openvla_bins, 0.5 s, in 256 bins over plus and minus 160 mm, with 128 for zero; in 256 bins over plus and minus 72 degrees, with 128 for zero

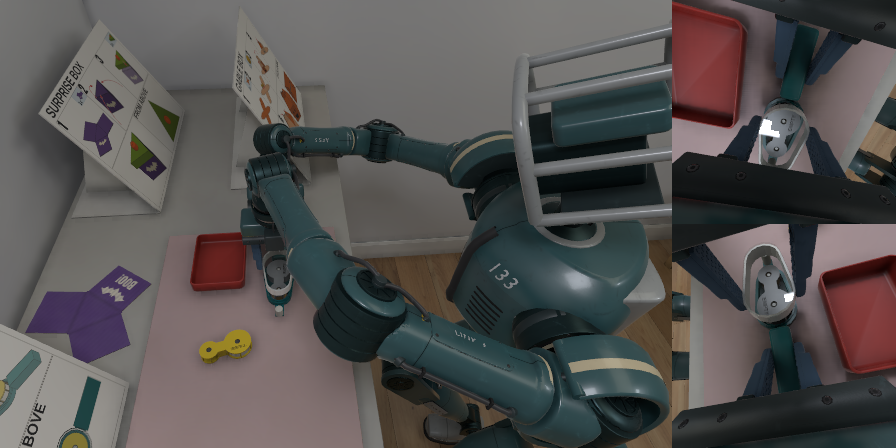R -117 40 943, 3 99 16, -100 4 -8, 27. L -109 70 872, -2 70 71, 100 -5 8, 58. Base. Camera 1580, 2 -70 -71

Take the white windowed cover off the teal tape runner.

128 121 121 128 128 128 0 128 124 124 128 128 128 112 128 128 128
